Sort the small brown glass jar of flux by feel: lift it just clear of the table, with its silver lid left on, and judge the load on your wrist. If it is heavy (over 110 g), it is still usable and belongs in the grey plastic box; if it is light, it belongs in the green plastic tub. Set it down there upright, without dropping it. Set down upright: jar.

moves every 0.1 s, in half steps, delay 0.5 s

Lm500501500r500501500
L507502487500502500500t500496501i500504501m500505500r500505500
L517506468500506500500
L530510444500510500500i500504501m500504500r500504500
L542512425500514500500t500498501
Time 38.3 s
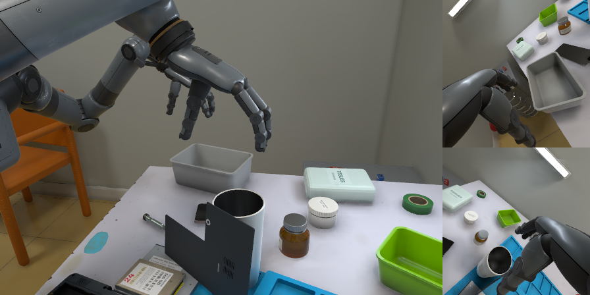C523 R499547369499600499598500479096t517487622i529606624m506607625r482607621e419519307 L475571484501600500402501521096t517513622i529394623m506393625r482393621e384581509

L549514412500514500500
L550516408500516500500
L550516408500516498500
L550516406498516498500
L550516406498516498500
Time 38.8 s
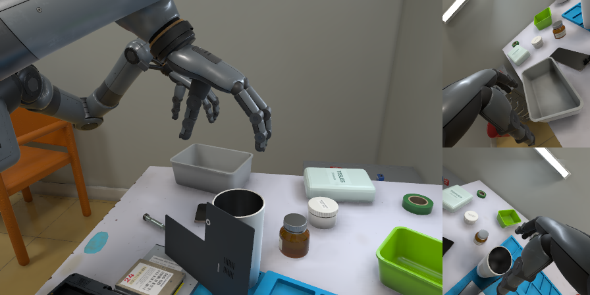C523 R499547369499600499598500479096t517487622i529606624m506607625r482607621e419519307 L480573475500600500403501526094t517509623i529398625m506398625r482398621e388579510

L550516406500518498500
L552516406500518498500
L552516406498516498500
L550516406498516500500
L550516406500516500500
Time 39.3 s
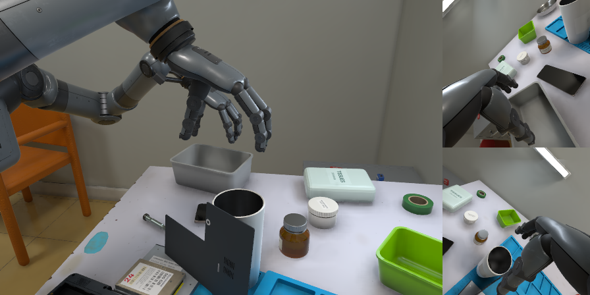C523 R499547369499600499598500479096t517487622i529606624m506607625r482607621e419519307 L494577450500600500408500540093t517508624i529399625m506398625r483399621e406574506

L550516404500516498500
L550516404498518498500
L552516406498518498500
L552516406500516498500
L548514408500516498500
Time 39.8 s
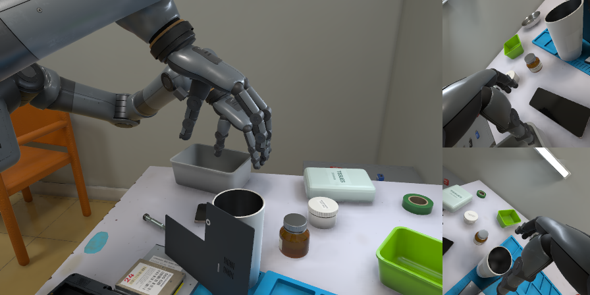C523 R499547369499600499598500479096t517487622i529606624m506607625r482607621e419519307 L509582425499600500416499554093t517508624i529399625m506398625r483399621e425573492

L546514410498516498500
L540512423498512498500
L528510445500510498500
L515506468
L505502487
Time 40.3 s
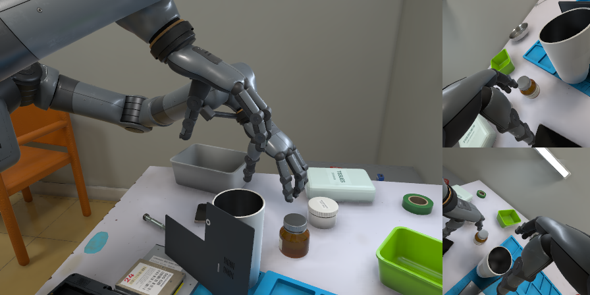C523 R499547369499600499598500479096t517487622i529606624m506607625r482607621e419519307 L524587399499600501425499567093t517508624i529399625m506398625r483399621e440569471

L502500498
hold
hold
hold
hold
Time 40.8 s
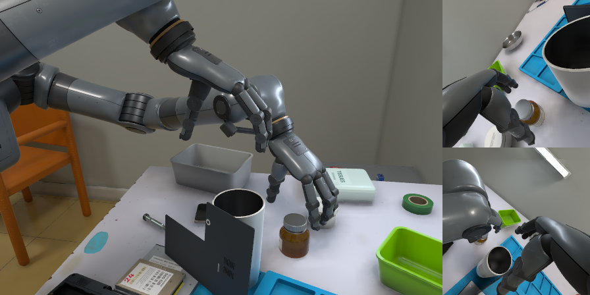C523 R499547369499600499598500479096t517487622i529606624m506607625r482607621e419519307 L532589384500600501432500573093t517508624i529399625m506398625r483399621e447563454

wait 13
L502514500t500495500i500505500m500505500r500505500
L506532499
L506548497t500495500i500504500m500505500r500505500
L504556498t500496500i500504500m500505500r500505500
L500552500t500496500i500504500m500505500r500505500
L500540500t499496500i500504500m500505500r500505500
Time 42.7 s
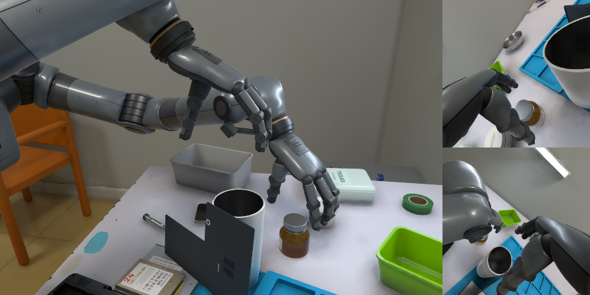C523 R499547369499600499598500479096t517487622i529606624m506607625r482607621e419519307 L532590384500600500432500573092t517507624i529399625m506399625r483399621e447563454

L500528500t499496500i500504500m500505500r500505500
L500518500t500496500i500504500m500505500r500505500
L500510500t500496500i500504500m500505500r500505500
Lt500496500i500504500m500505500r500505500
Lt500496500i500504500m500505500r500505500
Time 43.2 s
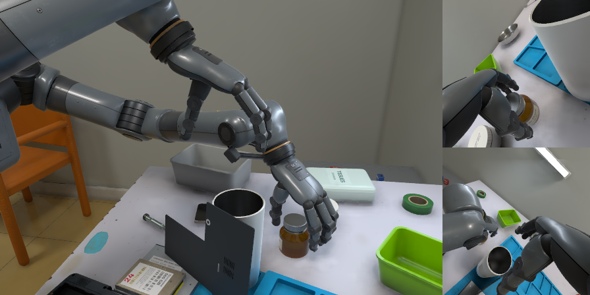C523 R499547369499600499598500479096t517487622i529606624m506607625r482607621e419519307 L533603384500600500432500573076t517499624i528407625m506407625r483407621e445568452

Lt500496500i500504500m500505500r500505500
Lt500496500i500504500m500505500r500505500
Lt500496500i500505500m500505500r500505500
Lt500496500i500505500m500505500r500505500
Lt500496500i500505500m500505500r500505500
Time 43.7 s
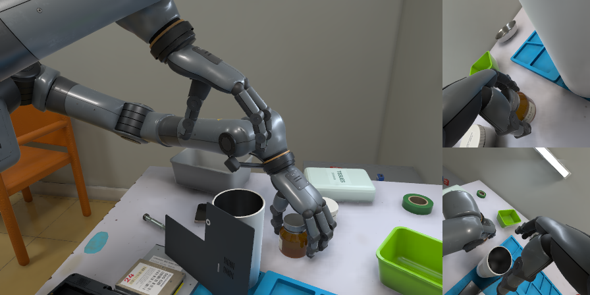C523 R499547369499600499598500479096t517487622i529606624m506607625r482607621e419519307 L533606384500600500432500573064t517494624i527413625m506415625r484415621e444569452

Lt500501500i500505500m500499500r500505500
Lt500495500i500502500m500501500
Lt501483498i499507499m500504499
Lt502472495i499513498m500508498
Lt502470494i499516497m500509498
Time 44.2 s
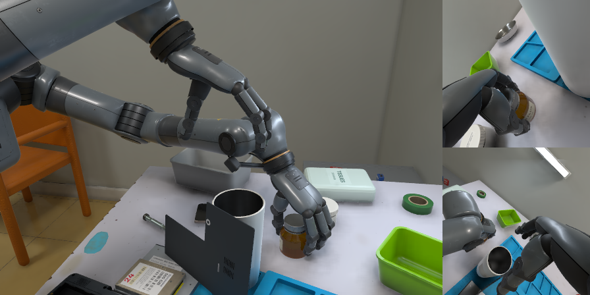C523 R499547369499600499598500479096t517487622i529606624m506607625r482607621e419519307 L533606384500600500432500573053t517490624i527420625m506421625r485423621e444569452

Lt503470494i499519497m500512498r500501500
Lm500513497r500503500
hold
Lm500512497
hold
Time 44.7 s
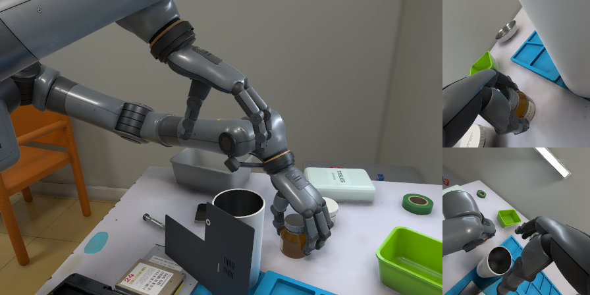C523 R499547369499600499598500479096t517487622i529606624m506607625r482607621e419519307 L533606384500600500432500573049t516487623i526421625m506421625r485427621e444569452

hold
L498490500
L498478500
L500474500
L500476498
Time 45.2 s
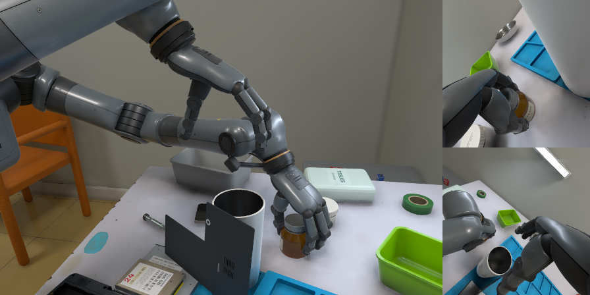C523 R499547369499600499598500479096t517487622i529606624m506607625r482607621e419519307 L533606384500600500432500573049t516487624i526421625m506422625r485429621e444569452

L500484498
hold
hold
hold
hold
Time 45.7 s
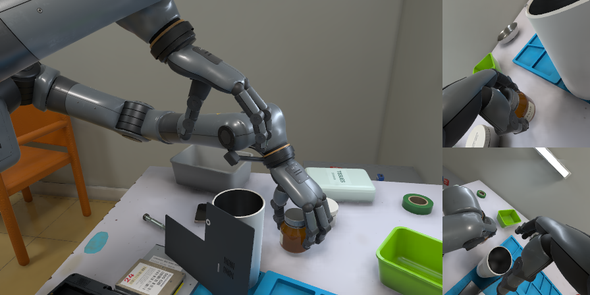C523 R499547369499600499598500479096t517487622i529606624m506607625r482607621e419519307 L533603384500600500431500573049t516487624i526421625m506422625r485429621e445568452

hold
Lt505470493
hold
hold
hold
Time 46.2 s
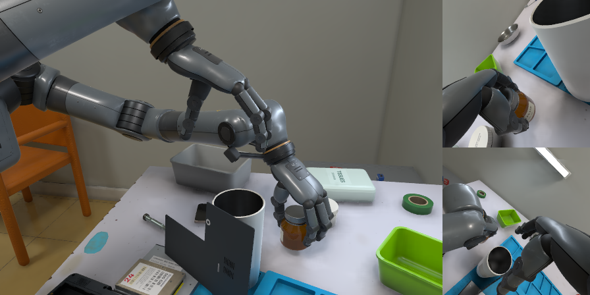C523 R499547369499600499598500479096t517487622i529606624m506607625r482607621e419519307 L533601384500600500432500573049t516487624i526421625m506422625r485429621e445568452

hold
hold
L492486515
L482470534
L474454553
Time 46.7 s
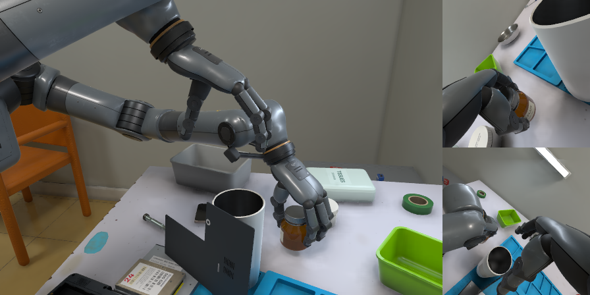C523 R499547369499600499598500479096t517487622i529606624m506607625r482607621e419519307 L533601384500600500432500573049t517487623i526421625m506422625r485429621e445568452

L465446564500498500500
L460446573
L458450579500498502500
L457460585
L453468588500498502500
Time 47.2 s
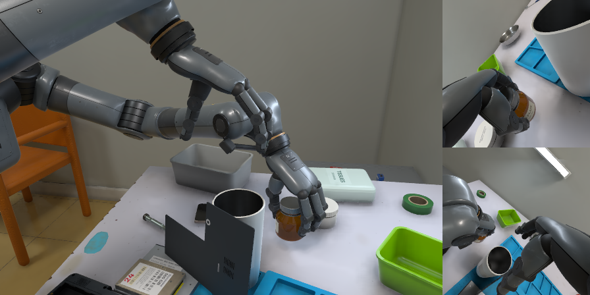C523 R499547369499600499598501479096t517487622i529606624m506607625r482607621e419519307 L530596390501600500432500573049t517487623i526421625m506422625r485429621e444569460

L452478590t502471494
L452488590500498502500
L452494590
L452498592500498502500
L452500592
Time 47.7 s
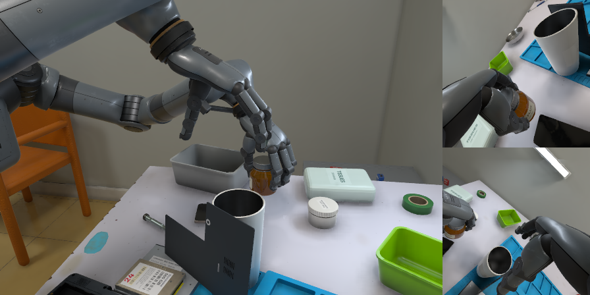C523 R499547369499600499598501479096t517487622i529606624m506607625r482607621e419519307 L519584410501600500430500572049t517487623i526421625m506422625r485429621e438570476

L452500592
L454498590500498502500
L457498581
L465500564
L477500545
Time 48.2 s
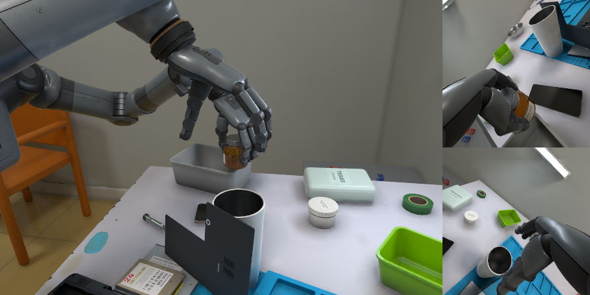C523 R499547369499600499598501479096t517487622i529606624m506607625r482607621e419519307 L505582434501600500429501570049t517487623i526421625m506422625r485429621e423572495

L488500521
L497500506
hold
hold
L499516494
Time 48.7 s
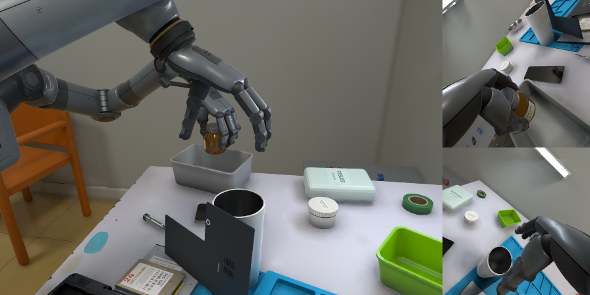C523 R499547369499600499598500479096t517487622i529606624m506607625r482607621e419519307 L493582455501600500428500570049t517487623i526421625m506422625r485429621e405572508

L497538490
L497556492
L500564498
L500564500
L498560500
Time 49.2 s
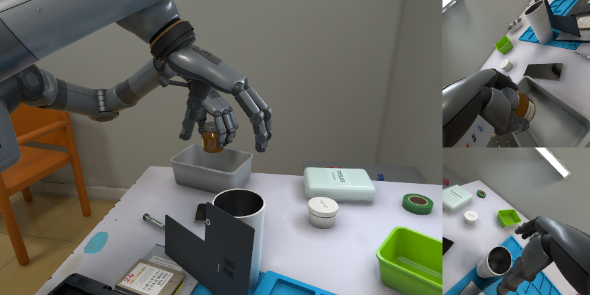C523 R499547369499600499598500479096t517487622i529606624m506607625r482607621e419519307 L493582457500600500428500570049t517487623i526421625m506422625r485429621e403572509

L498544500
L500528500
L500518500
L498514500
L500508500
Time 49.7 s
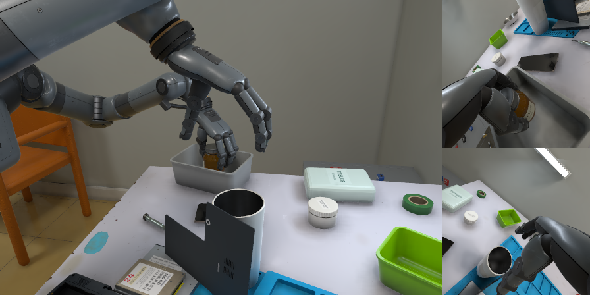C523 R499547369499600499598500479096t517487622i529606624m506607625r482607621e419519307 L492599455500600501428500570049t517487623i526421625m506422625r485429621e399577507

hold
hold
hold
Lt502485499i499510499m500506499
Lt500499500i500501500m500501500
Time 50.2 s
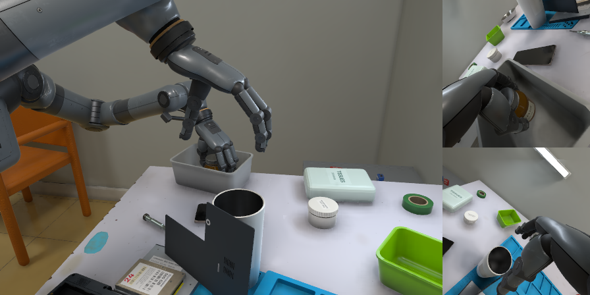C523 R499547369499600499598500479096t517487622i529606624m506607625r482607621e419519307 L492605455500600500428500570049t517487623i526421625m506422625r485429621e397580507

Lt500501500i500499500m500499500r500499500
L498504500t500501500i500498500m500498500r500498500
L498504500t500501500i500498500m500497500r500497500
Lt500502500i500497500m500497500r500496500
Lt500507500i501492500m500492500r499488500
